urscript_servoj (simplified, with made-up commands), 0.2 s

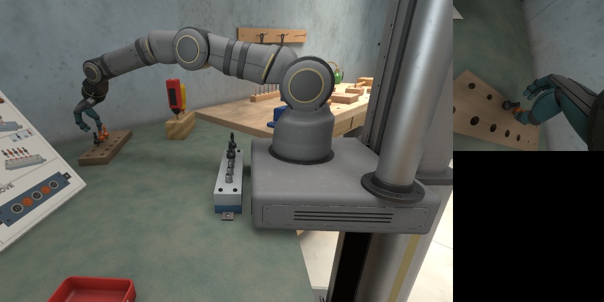R joints 14 66 0 38 -11 37 -8, 710 -176 954, -1 -26 -97, 100 -8 0, 34, tips 13 16 104, 20 63 105, 6 63 106. Torso joints 581. Base. Camera 179 516 1167, 10 -91 -39, -99 -10 -4
servoj([0.2393, 1.1494, 0.0065, 0.6595, -0.1846, 0.6529, -0.1433])
rq_move(146)
set_thumb([0.013, 0.016, 0.104])
set_index([0.020, 0.063, 0.105])
set_middle([0.006, 0.063, 0.106])
set_torso([0.581])
set_base([0.000, 0.000, 0.0000])

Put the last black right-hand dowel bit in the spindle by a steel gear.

servoj([0.2384, 1.1442, 0.0054, 0.6698, -0.1852, 0.6482, -0.1414])
rq_move(144)
set_thumb([0.013, 0.015, 0.104])
set_index([0.020, 0.062, 0.105])
set_middle([0.006, 0.064, 0.105])
